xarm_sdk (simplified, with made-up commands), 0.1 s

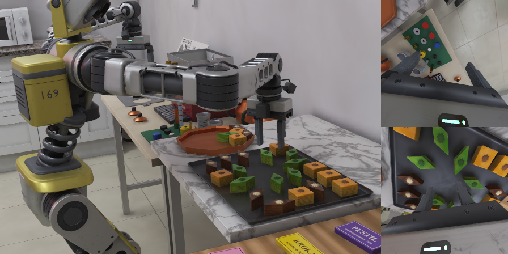R 429 -343 89, 0 0 -100, 38 -92 0, 52. L 340 301 221, 0 0 -100, -59 81 0, 110. Base. Camera -363 -1350 528, 46 84 -29, 86 -50 -7
right.set_servo_cartesian([429.5, -342.8, 88.6, 179.9, -0.2, 22.6])
right.set_gripper_position(403)
left.set_servo_cartesian([339.6, 300.6, 220.6, -179.8, 0.0, -143.8])
left.set_gripper_position(850)
base.move(0.0, 0.0, 0.0)

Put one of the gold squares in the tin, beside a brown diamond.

right.set_servo_cartesian([410.9, -394.3, 87.6, 179.9, -0.3, 13.6])
left.set_servo_cartesian([339.5, 300.8, 220.6, -179.8, 0.0, -143.8])
